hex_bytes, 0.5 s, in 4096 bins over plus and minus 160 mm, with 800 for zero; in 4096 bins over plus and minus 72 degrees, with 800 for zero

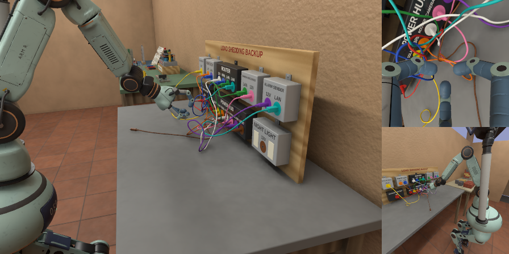R -20 307 986, 77 59 26, -56 81 -18, 27, tips 0 -22 133, 19 11 133, -19 11 133. Base. Camera 424, -1 35 93, 100 4 0

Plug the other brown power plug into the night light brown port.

64785761971D6AA5ECCFF800800800800800800800800800800800800
